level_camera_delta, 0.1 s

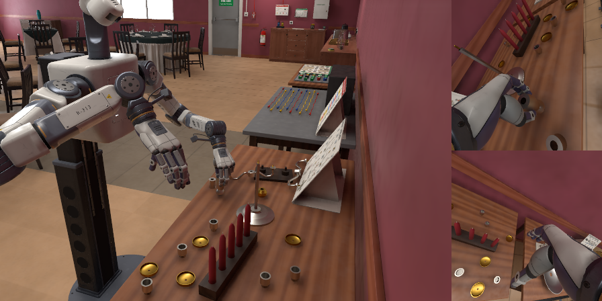R -136 395 757, 0 100 0, 78 0 -62, 96, tips 15 -12 123, 21 106 124, 4 106 125, -13 107 122, -28 104 102. L -11 694 1269, 0 100 0, -36 0 93, 31, tips 15 -22 124, 24 -69 125, 6 -68 126, -9 -41 57, -22 -41 51. Base. Camera 769, 1 40 92, 100 -2 0

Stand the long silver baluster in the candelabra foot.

R500500500t500500500i500500500m500500500r500500500l500500500 L500495500500500500485t501486497i499507498m500507497r499499499l500499500 B500500500
